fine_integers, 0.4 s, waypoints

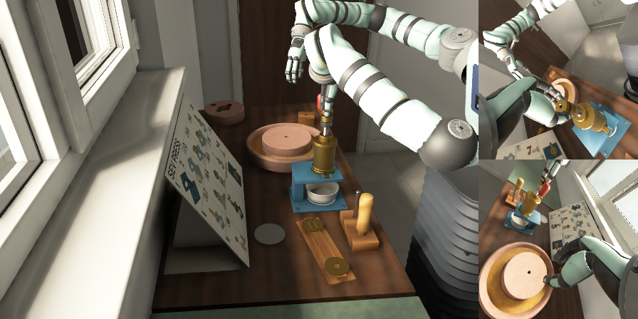R 553 -292 251, 0 0 -100, 57 82 0, 35, tips 13 16 105, 17 63 106, 3 63 105. L 527 1 268, 0 1 -100, 23 97 1, 20, tips 13 -23 104, 18 -57 105, 3 -55 105. Base. Camera 745 856 661, 0 -86 -52, -100 3 -5
55302,-29170,25074,-9411,-29957,-35,3455,1268,1567,10461,1748,6313,10576,349,6252,10540,52687,119,26795,3567,31211,133,1998,1340,-2327,10425,1842,-5690,10527,279,-5480,10541,0,0,0

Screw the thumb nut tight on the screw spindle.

55312,-29186,25062,-9408,-29956,-29,3456,1289,1534,10421,1748,6389,10541,350,6293,10507,52690,108,26744,10304,29708,78,1995,1324,-2217,10423,1892,-5789,10507,275,-5584,10540,3,4,0
